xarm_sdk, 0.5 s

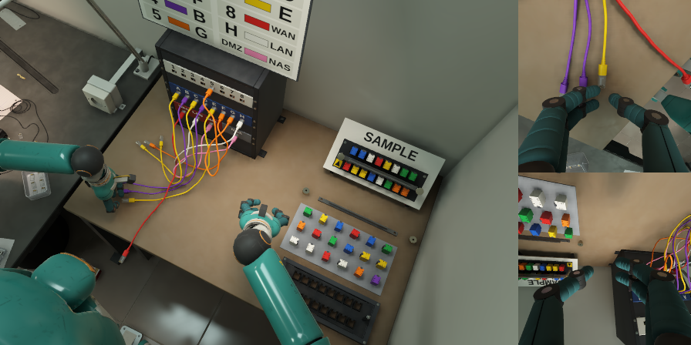R 509 -270 195, 62 15 -77, -23 97 0, 31, tips 0 -25 146, 12 23 146, -12 23 146. L 398 138 37, 1 -1 -100, -86 -52 0, 12, tips 0 14 144, 12 -14 146, -12 -15 146. Base. Camera 160 -395 1171, 40 17 -90, 46 -89 3
right.set_servo_cartesian([509.2, -269.6, 194.9, 179.8, 39.5, -166.5])
right.set_gripper_position(207)
right.move_thumb(0.0, -24.6, 145.6)
right.move_index(11.5, 23.4, 146.5)
right.move_middle(-11.5, 23.2, 146.3)
left.set_servo_cartesian([397.8, 138.4, 36.7, 180.0, -0.9, -58.9])
left.set_gripper_position(81)
left.move_thumb(0.0, 14.5, 144.0)
left.move_index(11.5, -14.2, 145.6)
left.move_middle(-11.5, -15.1, 145.9)
base.move(0.0, 0.0, 0.0)

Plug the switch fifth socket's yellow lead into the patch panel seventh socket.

right.set_servo_cartesian([509.3, -269.6, 194.9, 179.8, 39.5, -166.5])
right.set_gripper_position(205)
right.move_thumb(0.0, -24.9, 145.2)
right.move_index(11.5, 23.5, 146.4)
right.move_middle(-11.5, 22.7, 146.3)
left.set_servo_cartesian([398.4, 138.5, 14.6, 180.0, -1.0, -59.4])
left.set_gripper_position(139)
left.move_thumb(0.0, 19.2, 146.0)
left.move_index(11.5, -18.6, 146.9)
left.move_middle(-11.5, -18.6, 147.2)
